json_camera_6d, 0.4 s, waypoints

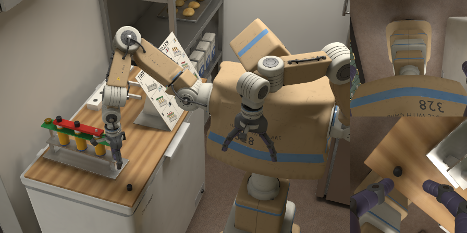R -219 170 1777, 1 78 62, -34 -58 74, 35, tips 0 -26 146, 0 25 147. L 217 106 1378, 5 78 63, -93 -19 31, 126, tips 0 75 146, 0 -74 147. Base. Camera 1390, -5 -78 -63
{"right": {"position": [-0.219, 0.170, 1.777], "rotation": [-0.940, 0.221, -0.259, -0.340, -0.583, 0.738], "gripper": 0.035, "thumb": [0.000, -0.026, 0.146], "index": [0.000, 0.025, 0.147]}, "left": {"position": [0.217, 0.106, 1.378], "rotation": [-0.358, 0.600, -0.715, -0.932, -0.186, 0.311], "gripper": 0.126, "thumb": [0.000, 0.075, 0.146], "index": [0.000, -0.074, 0.147]}, "base": [0.000, 0.000, 0.000]}

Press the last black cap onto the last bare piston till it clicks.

{"right": {"position": [-0.182, 0.239, 1.816], "rotation": [-0.918, 0.284, -0.276, -0.392, -0.561, 0.729], "gripper": 0.035, "thumb": [0.000, -0.026, 0.146], "index": [0.000, 0.025, 0.147]}, "left": {"position": [0.217, 0.106, 1.378], "rotation": [-0.358, 0.600, -0.716, -0.932, -0.185, 0.311], "gripper": 0.126, "thumb": [0.000, 0.075, 0.146], "index": [0.000, -0.074, 0.147]}, "base": [0.000, 0.000, 0.000]}
